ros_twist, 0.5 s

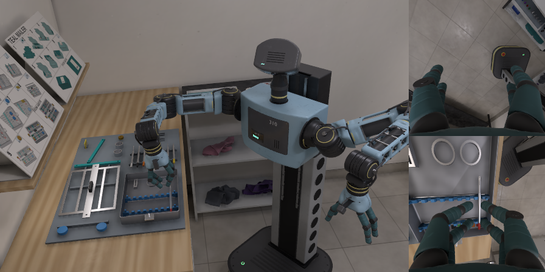R 501 -163 98, -11 9 -99, -79 60 14, 12, tips 19 -14 130, 19 14 131, -19 14 131, -19 -14 131. L 252 442 110, 0 0 -100, 0 -100 0, 112, tips 19 66 131, 19 -66 131, -19 -66 131, -19 66 131. Base. Camera 1131 837 980, -55 -66 -51, -74 67 -6

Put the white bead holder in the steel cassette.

right_twist: {linear: {x: -0.043, y: -0.221, z: -0.025}, angular: {x: -0.08, y: -0.11, z: 0.00}}
right_gripper: {position: 0.008}
right_thumb: {thumb_x: 0.000, thumb_y: 0.004, thumb_z: -0.001}
right_index: {index_x: 0.000, index_y: -0.007, index_z: -0.002}
right_middle: {middle_x: 0.000, middle_y: -0.007, middle_z: -0.002}
right_ring: {ring_x: 0.000, ring_y: 0.007, ring_z: -0.002}
left_twist: {linear: {x: 0.000, y: -0.001, z: 0.000}, angular: {x: 0.00, y: 0.00, z: 0.00}}
left_gripper: {position: 0.112}
left_thumb: {thumb_x: 0.000, thumb_y: 0.000, thumb_z: 0.000}
left_index: {index_x: 0.000, index_y: 0.000, index_z: 0.000}
left_middle: {middle_x: 0.000, middle_y: 0.000, middle_z: 0.000}
left_ring: {ring_x: 0.000, ring_y: 0.000, ring_z: 0.000}
cmd_vel: {linear: {x: 0.000, y: 0.000}, angular: {z: 0.000}}
